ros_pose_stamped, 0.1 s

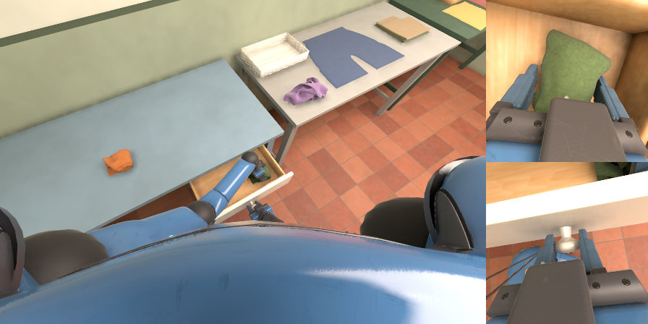R 283 -73 702, 58 28 -76, 43 -90 0, 35. L 465 -126 688, 13 -26 -96, -91 -42 -1, 85. Base. Camera 92 -5 1581, 44 -4 -90, -9 -100 0
right_pose: {position: {x: 0.2833, y: -0.0729, z: 0.7021}, orientation: {x: -0.917, y: -0.204, z: -0.335, w: 0.077}}
right_gripper: {position: 0.0355}
left_pose: {position: {x: 0.4649, y: -0.1258, z: 0.6882}, orientation: {x: 0.834, y: -0.531, z: 0.127, w: 0.078}}
left_gripper: {position: 0.0846}
base: {forward: 0.0000, left: 0.0000, turn_left: 0.000}

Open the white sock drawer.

right_pose: {position: {x: 0.2826, y: -0.0752, z: 0.7017}, orientation: {x: -0.917, y: -0.205, z: -0.334, w: 0.076}}
right_gripper: {position: 0.0000}
left_pose: {position: {x: 0.4648, y: -0.1263, z: 0.6882}, orientation: {x: 0.834, y: -0.531, z: 0.127, w: 0.078}}
